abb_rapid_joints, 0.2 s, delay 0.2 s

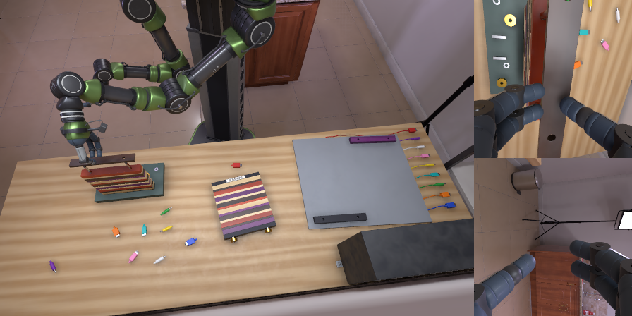R joints 50 -20 135 0 -80 0, 359 -553 967, 62 -74 -26, 17 -20 97, 34, tips 0 -26 146, 12 25 146, -12 25 146. L joints -44 54 77 129 98 46, 642 -147 1159, 25 11 -96, 87 41 27, 15, tips 0 15 143, 12 -16 146, -12 -16 145. Torso joints 608. Base. Camera 880 432 1923, -45 -15 -88, -32 95 0
T_ROB_R: MoveAbsJ [50.1,-19.9,134.9,0.1,-79.9,-0.3], vmax, fine, tool0;
T_ROB_R: g_MoveTo 34.3;
T_ROB_R: Set_thumb [0.0,-26.5,145.8];
T_ROB_R: Set_index [11.5,24.9,146.5];
T_ROB_R: Set_middle [-11.5,24.9,146.5];
T_ROB_L: MoveAbsJ [-43.5,54.1,76.7,129.0,97.8,45.6], vmax, fine, tool0;
T_ROB_L: g_MoveTo 14.7;
T_ROB_L: Set_thumb [0.0,15.4,142.6];
T_ROB_L: Set_index [11.5,-16.4,145.6];
T_ROB_L: Set_middle [-11.5,-16.4,145.4];
Set_torso [607.8];
Set_base [0.0,0.0,0.0];

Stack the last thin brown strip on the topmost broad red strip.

T_ROB_R: g_MoveTo 34.0;
T_ROB_R: Set_thumb [0.0,-26.1,144.9];
T_ROB_R: Set_index [11.5,24.3,146.4];
T_ROB_R: Set_middle [-11.5,24.3,146.4];
T_ROB_L: MoveAbsJ [-44.2,52.4,75.3,128.7,95.9,48.4], vmax, fine, tool0;
T_ROB_L: g_MoveTo 0.0;
T_ROB_L: Set_thumb [0.0,-12.0,126.1];
T_ROB_L: Set_index [11.5,1.3,139.0];
T_ROB_L: Set_middle [-11.5,0.9,138.7];
Set_base [0.0,0.1,0.0];
